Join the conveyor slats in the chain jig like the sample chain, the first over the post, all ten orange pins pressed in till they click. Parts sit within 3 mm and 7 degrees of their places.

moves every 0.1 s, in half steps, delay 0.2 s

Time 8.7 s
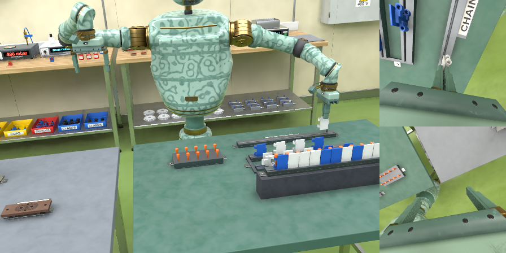C525 R398589598500600500400500505110e362564653 L641661618500600499485501599003e629598689

L501514502
L500516500
L500520500
L500522500
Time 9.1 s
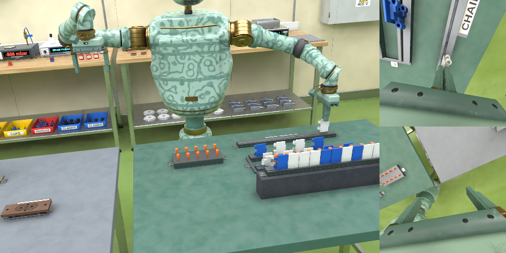C525 R398589598500600500400500505110e362564653 L642664618500600500485500599003e629598688

L500522500500500500513
hold
hold
hold
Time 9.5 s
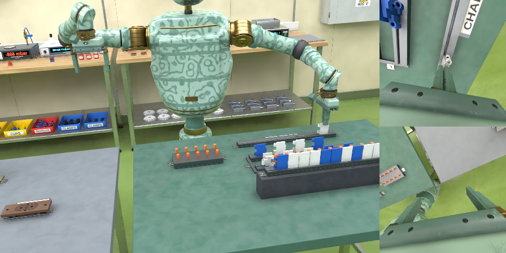C525 R398589598500600500400500505110e362564653 L642668618500600500485500599003e628599687

hold
hold
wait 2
L500482500
L497466497500498500500
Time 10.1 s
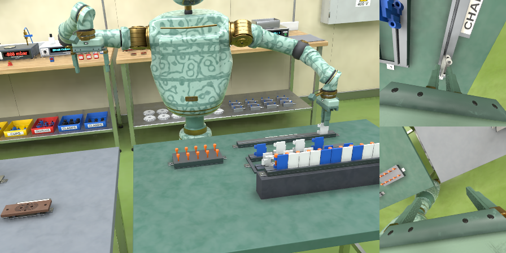C525 R398589598500600500400500505110e362564653 L642668618500600500485500599016e628599687

L488462483500490500500
L478470465500478500500
L468484450500448500500
L463494441500416500500
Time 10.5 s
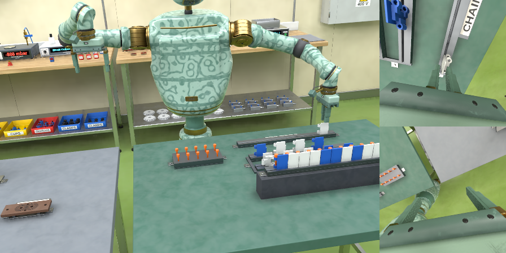C525 R398589598500600500400500505110e362564653 L639661614500600500478500597016e630596685

L465500440500400500500
L466500444500396500500
L467500446500394500500
L469500445498396501500
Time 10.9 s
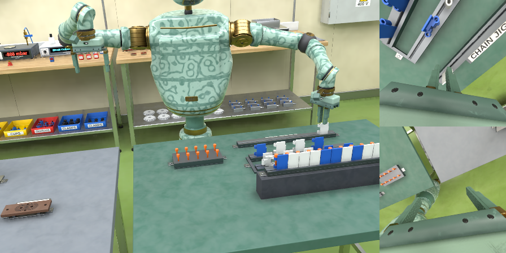C525 R399589598500600500400500505110e362564653 L633661603500600500428500570016e633583670

L469500445498396501500e482418405
L469500445498396501500e473440414
L466500444498394501500e467456416
L469500445498396501500
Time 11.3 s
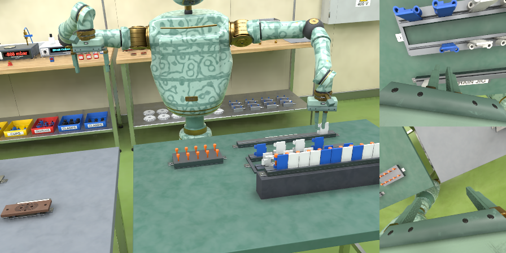C525 R398590598500600500400500505110e362564653 L624661590500600499400500492016e630566650

L467500446498396501500
L467500446500396500500
L466498444500396500500
L468500443498396501500
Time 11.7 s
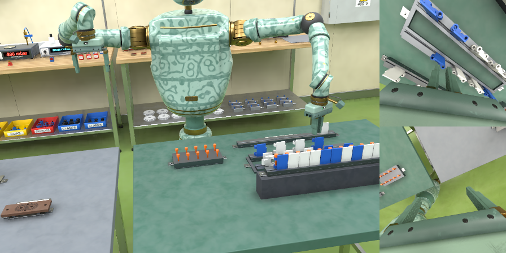C525 R398590598500600500400500505110e362564653 L617662578501600499434500425016e621559633

L465500442498398501500
L465500440498408501500
L467500446498438501500e460512457
L476500460498468501500e481520477
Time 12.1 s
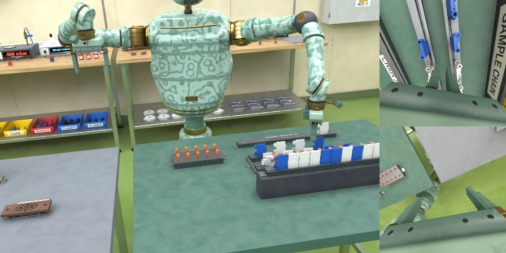C525 R398589598500600500400500505110e362564653 L610662566500600499500499400016e609558619

L487498481
L496498495500498500500
hold
hold
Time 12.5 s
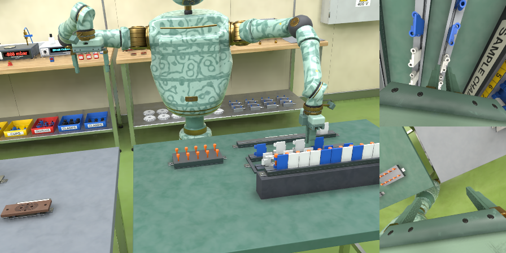C525 R399589598500600500400500505110e362564653 L606662560500600499515499401016e606560616

hold
hold
L503498503
hold
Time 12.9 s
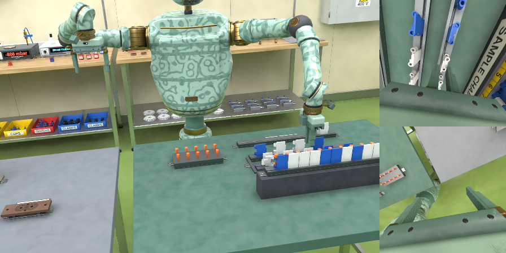C525 R398589598500600500400500505110e362564653 L606662560500600499515499401016e606560616

hold
hold
L496512499e483498487
L494522500e457492468
L494520500e452490466
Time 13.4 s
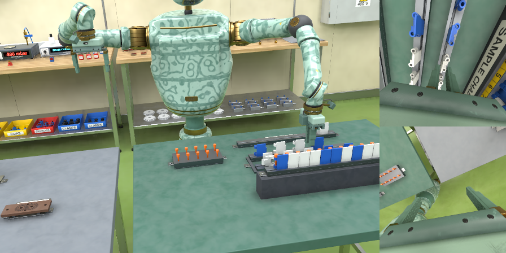C525 R399589598500600500400500505110e362564653 L606663560500600499514499401016e605560615

L497510499e462492475
L503504501e478496486
L503502501e487498492
Le494500496
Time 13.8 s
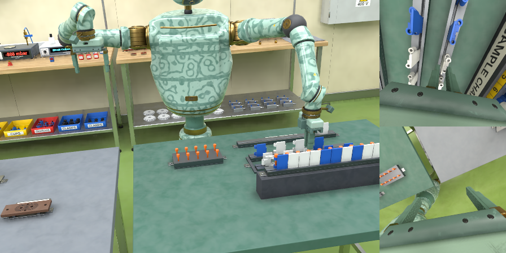C525 R398590598500600500400500505110e362564653 L606666560500600499514499401016e597559610

hold
hold
hold
hold
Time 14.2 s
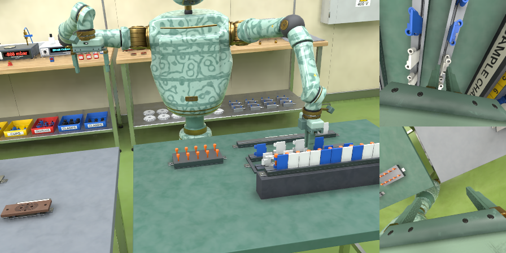C525 R398589598500600500400500505110e362564653 L606666560500600499514499401016e596558609

L498498501
hold
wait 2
L498480501e511490509
L496458499e517474518
